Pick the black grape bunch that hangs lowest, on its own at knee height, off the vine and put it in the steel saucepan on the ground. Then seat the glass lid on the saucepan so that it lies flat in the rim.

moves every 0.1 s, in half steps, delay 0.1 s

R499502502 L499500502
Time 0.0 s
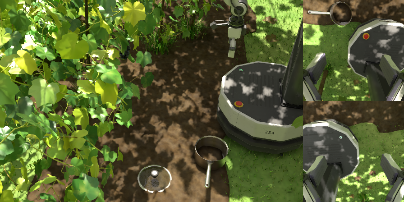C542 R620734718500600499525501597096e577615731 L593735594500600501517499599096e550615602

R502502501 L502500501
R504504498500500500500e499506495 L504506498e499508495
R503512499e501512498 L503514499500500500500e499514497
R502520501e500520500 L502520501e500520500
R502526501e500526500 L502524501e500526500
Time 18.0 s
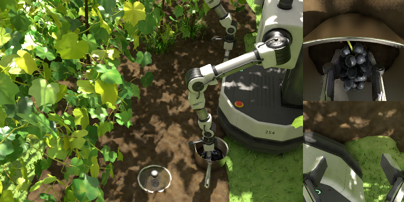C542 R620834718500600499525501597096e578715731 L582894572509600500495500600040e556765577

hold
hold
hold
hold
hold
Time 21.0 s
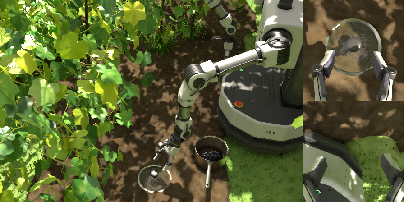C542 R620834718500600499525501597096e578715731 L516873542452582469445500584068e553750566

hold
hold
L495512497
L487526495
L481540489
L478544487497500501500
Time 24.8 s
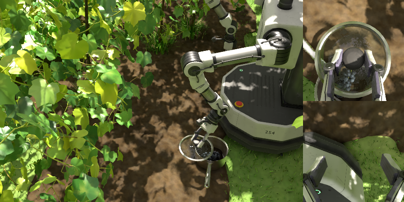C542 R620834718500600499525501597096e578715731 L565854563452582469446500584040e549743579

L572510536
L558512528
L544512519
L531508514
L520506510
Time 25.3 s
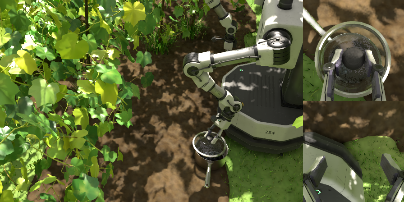C542 R620834718500600499525501597096e578715730 L582856571452582469446500584040e553757596

hold
hold
hold
L499508497
L500518496
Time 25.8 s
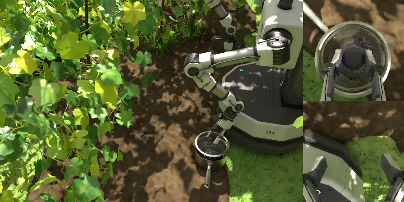C542 R620834718500600499525501597096e578715731 L585858572452582469446500584040e554760599

L499522497
L500518500
L500514500
L500512500
L502512501
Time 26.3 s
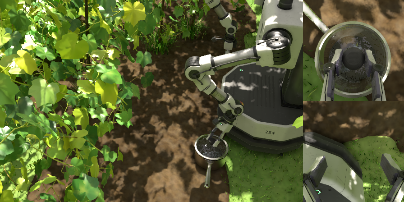C542 R620834718500600499525501597096e578715731 L584863571452582469446500584040e556763598

L502510501
hold
hold
L498502499
hold
hold
L500498500
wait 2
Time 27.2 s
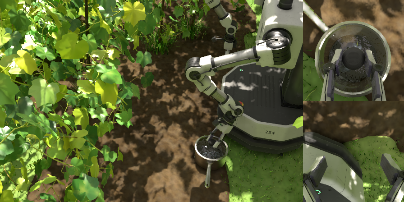C542 R620834718500600499525501597096e578715730 L585864572452582469446500584040e556765598

hold
L500500500500500500530
hold
hold
hold
L502494501
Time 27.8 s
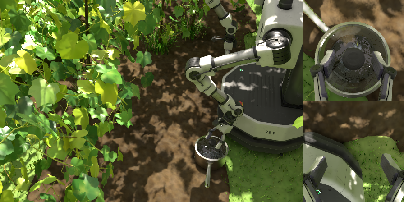C542 R620834718500600499525501597096e578715730 L585865572452582469446500584070e556765598

L506484506
L504468509
L494446510
L477428507
L454424498
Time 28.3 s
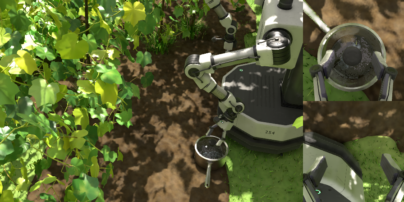C542 R620834718500600499525501597096e578715730 L585858573452582469446500584070e555760600

L438432491
L433444488
L440456488
L449466488
L458476492
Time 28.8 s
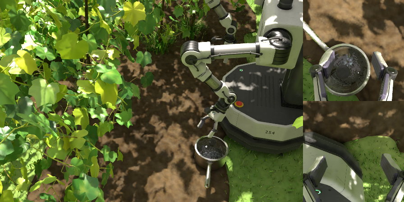C542 R620834718500600499525501597096e578715730 L571842571452582469446500584070e548736591

L467482492
L480488495
hold
hold
hold
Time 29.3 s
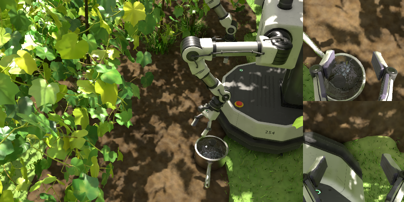C542 R620834718500600499525501597096e578715731 L564838570452582469446500584070e548728585

hold
hold
hold
hold
hold
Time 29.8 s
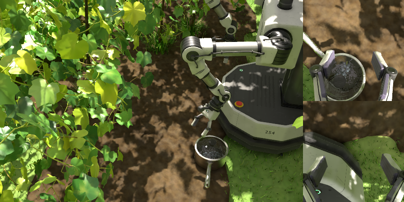C542 R620834718500600499525501597096e578715731 L564838570452582469446500584070e548728585

hold
hold
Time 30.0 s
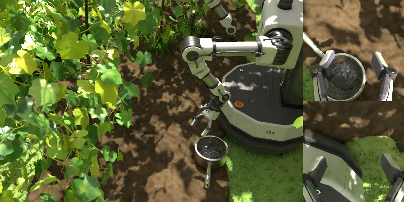C542 R620834718500600499525501597096e578715731 L564838570452582469446500584070e548728585

L500500500
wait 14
L502500501
done
